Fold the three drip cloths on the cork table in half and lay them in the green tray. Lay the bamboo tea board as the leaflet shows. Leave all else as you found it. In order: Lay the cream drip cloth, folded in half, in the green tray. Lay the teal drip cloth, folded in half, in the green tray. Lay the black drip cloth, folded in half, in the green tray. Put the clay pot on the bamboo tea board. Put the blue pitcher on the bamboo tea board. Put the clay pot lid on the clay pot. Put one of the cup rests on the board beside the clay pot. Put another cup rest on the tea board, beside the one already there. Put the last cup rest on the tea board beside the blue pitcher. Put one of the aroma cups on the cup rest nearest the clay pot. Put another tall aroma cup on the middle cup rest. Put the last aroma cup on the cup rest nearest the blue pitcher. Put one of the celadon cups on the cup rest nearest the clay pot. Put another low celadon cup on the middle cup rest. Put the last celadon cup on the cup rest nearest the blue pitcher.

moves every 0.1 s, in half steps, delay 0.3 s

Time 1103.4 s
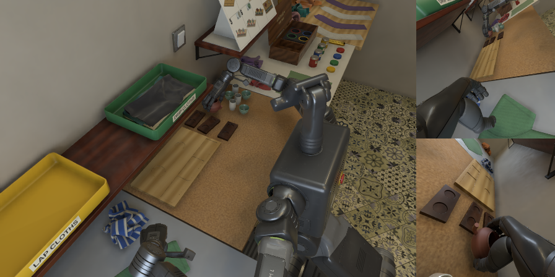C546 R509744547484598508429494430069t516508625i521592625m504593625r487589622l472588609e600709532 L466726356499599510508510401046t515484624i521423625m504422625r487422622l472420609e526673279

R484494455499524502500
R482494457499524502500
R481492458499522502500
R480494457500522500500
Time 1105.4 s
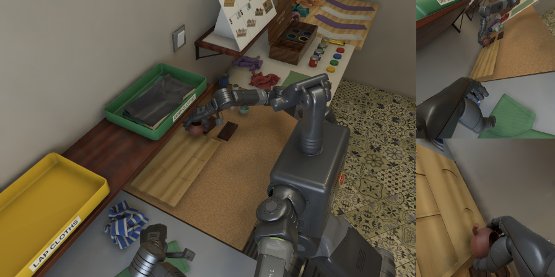C546 R488741503493598517400492500069t515508625i521591625m504593625r488589622l472588609e586716528 L466726356499599510508510401046t515484624i521423625m504422625r487422622l472420609e526673279

R467498450501518498500
R466498449500520497500
R466496449498520499500
R467496448500520500500e434498458
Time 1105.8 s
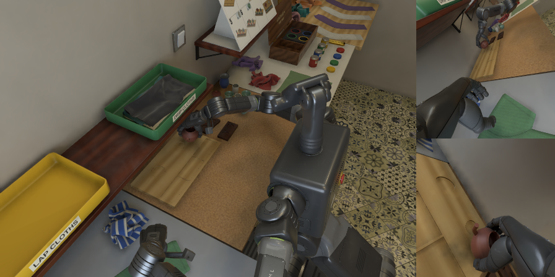C546 R481741492495598518401493513069t515508625i521591625m504593625r488589622l472588609e573718522 L466726356499599510508510401046t515484624i521423625m504422625r487422622l472420609e526673279

R466496449500520500500e435494456
R466496449501518498500
R466496449500516500500t501517499m501493499r500499499
R466498449500516500500
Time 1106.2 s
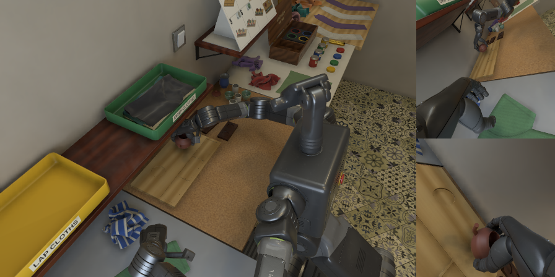C546 R474741482499598518404494527069t515508625i521591625m504593625r488589622l472588609e560719514 L466726356499599510508510401046t515484624i521423625m504422625r487422622l472420609e526673279

R468498453498512499500
R468498453500510497500
R466498452500508497500r500498500
R466500452498508499500
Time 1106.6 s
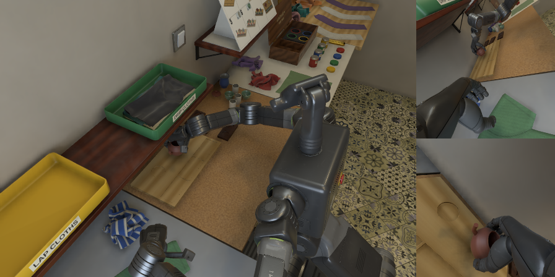C546 R467742472502598518408495538069t516508625i521591625m504592625r488589621l472588609e549718504 L466726356499599510508510401046t515484624i521423625m504422625r487422622l472420609e526673279

R465500454498508499500
R465500454498506499500e462480447
R465500454498506499500e463468450
R465500454498508499500e464460451
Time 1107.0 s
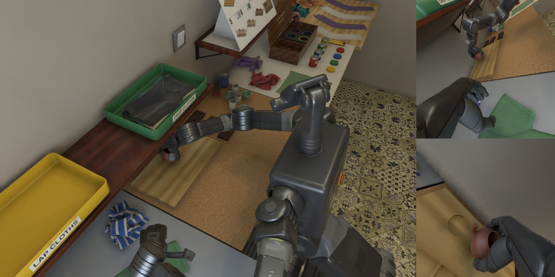C546 R460742463505598517410497543069t516508625i521591625m504592625r488589621l472588609e540717494 L466726356499599510508510401046t515484624i521423625m504422625r487422622l472420609e526673279

R468498459500508500500e466458455
R472498464500506500500e472460461
R479498474500504500500e478468469
R486498482e485476476
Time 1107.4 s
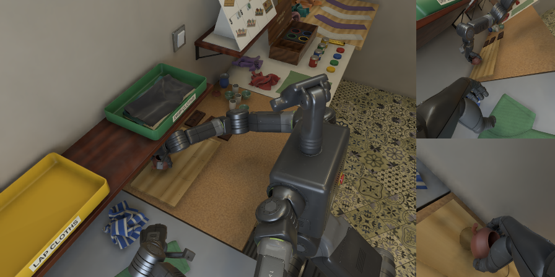C546 R453743454508598516412499548069t516508625i521591625m504592625r488589621l472588609e533712484 L466726356499599510508510401046t515484624i521423625m504422625r487422622l472420609e526673279

R494496491500502500500
hold
R503496500
hold
